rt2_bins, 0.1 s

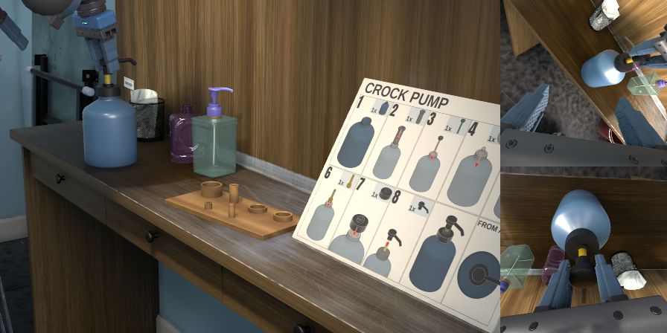R 633 -137 223, 22 -14 -96, 52 85 -1, 34. L 514 47 265, 51 -40 -76, -13 -91 39, 94. Base. Camera -1034 -781 483, 95 18 -27, 19 -98 1

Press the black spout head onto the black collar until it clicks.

0 128 128 128 128 128 128 103 128 128 128 128 128 128 0 128 128 128
